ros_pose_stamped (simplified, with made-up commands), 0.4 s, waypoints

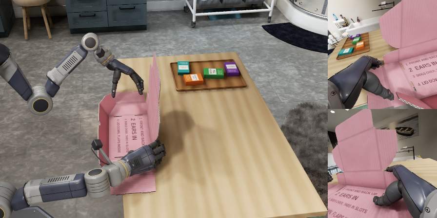R 609 -109 891, 29 82 -50, 90 -6 43, 65, tips 16 8 124, 21 87 125, 3 88 125, -12 90 122, -27 79 111. L 563 197 907, 3 -43 -90, -100 -8 0, 93, tips 16 7 125, 21 -101 126, 4 -101 125, -12 -102 122, -28 -101 104. Base. Camera 524 -1053 1783, 12 79 -61, 99 -14 1
right_pose: {position: {x: 0.6089, y: -0.1089, z: 0.8912}, orientation: {x: -0.559, y: -0.661, z: -0.470, w: 0.174}}
right_gripper: {position: 0.0651}
right_thumb: {thumb_x: 0.0161, thumb_y: 0.0077, thumb_z: 0.1244}
right_index: {index_x: 0.0208, index_y: 0.0871, index_z: 0.1253}
right_middle: {middle_x: 0.0034, middle_y: 0.0885, middle_z: 0.1250}
right_ring: {ring_x: -0.0125, ring_y: 0.0896, ring_z: 0.1217}
right_little: {little_x: -0.0273, little_y: 0.0792, little_z: 0.1111}
left_pose: {position: {x: 0.5631, y: 0.1974, z: 0.9072}, orientation: {x: 0.716, y: -0.663, z: 0.160, w: 0.149}}
left_gripper: {position: 0.0930}
left_thumb: {thumb_x: 0.0161, thumb_y: 0.0069, thumb_z: 0.1247}
left_index: {index_x: 0.0211, index_y: -0.1011, index_z: 0.1256}
left_middle: {middle_x: 0.0041, middle_y: -0.1010, middle_z: 0.1252}
left_ring: {ring_x: -0.0125, ring_y: -0.1015, ring_z: 0.1220}
left_little: {little_x: -0.0278, little_y: -0.1010, little_z: 0.1041}
base: {forward: 0.0000, left: 0.0000, turn_left: 0.000}

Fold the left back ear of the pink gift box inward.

right_pose: {position: {x: 0.6085, y: -0.1066, z: 0.8774}, orientation: {x: -0.560, y: -0.665, z: -0.463, w: 0.171}}
right_gripper: {position: 0.0734}
right_thumb: {thumb_x: -0.0007, thumb_y: -0.0015, thumb_z: 0.1219}
right_index: {index_x: 0.0202, index_y: 0.0847, index_z: 0.1254}
right_middle: {middle_x: 0.0034, middle_y: 0.0887, middle_z: 0.1250}
right_ring: {ring_x: -0.0124, ring_y: 0.0894, ring_z: 0.1217}
right_little: {little_x: -0.0268, little_y: 0.0790, little_z: 0.1112}
left_pose: {position: {x: 0.5641, y: 0.1973, z: 0.9068}, orientation: {x: 0.715, y: -0.665, z: 0.161, w: 0.145}}
left_gripper: {position: 0.0932}
left_thumb: {thumb_x: 0.0166, thumb_y: 0.0061, thumb_z: 0.1250}
left_index: {index_x: 0.0210, index_y: -0.1011, index_z: 0.1256}
left_middle: {middle_x: 0.0042, middle_y: -0.1015, middle_z: 0.1250}
left_ring: {ring_x: -0.0124, ring_y: -0.1011, ring_z: 0.1217}
left_little: {little_x: -0.0277, little_y: -0.1005, little_z: 0.1043}
base: {forward: 0.0003, left: -0.0002, turn_left: -0.001}
